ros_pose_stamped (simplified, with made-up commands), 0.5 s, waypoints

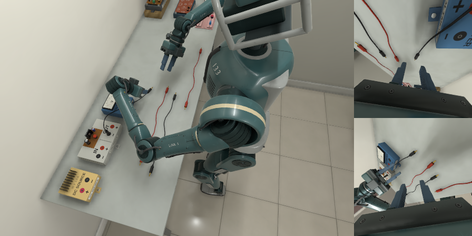R 374 -153 152, 27 60 -76, -54 -56 -63, 36. L 475 -44 91, -17 -57 -81, 96 -30 1, 36. Base. Camera 97 526 909, 17 -48 -86, -97 -26 -5
right_pose: {position: {x: 0.3745, y: -0.1532, z: 0.1524}, orientation: {x: -0.882, y: 0.316, z: -0.031, w: 0.348}}
right_gripper: {position: 0.0357}
left_pose: {position: {x: 0.4745, y: -0.0435, z: 0.0907}, orientation: {x: 0.765, y: 0.563, z: -0.248, w: 0.189}}
left_gripper: {position: 0.0356}
base: {forward: 0.0000, left: 0.0000, turn_left: 0.000}

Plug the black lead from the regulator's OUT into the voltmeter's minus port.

right_pose: {position: {x: 0.3730, y: -0.1538, z: 0.1528}, orientation: {x: -0.883, y: 0.315, z: -0.030, w: 0.347}}
left_pose: {position: {x: 0.4820, y: -0.0871, z: 0.0527}, orientation: {x: 0.792, y: 0.541, z: -0.231, w: 0.163}}
base: {forward: 0.0002, left: 0.0002, turn_left: 0.000}
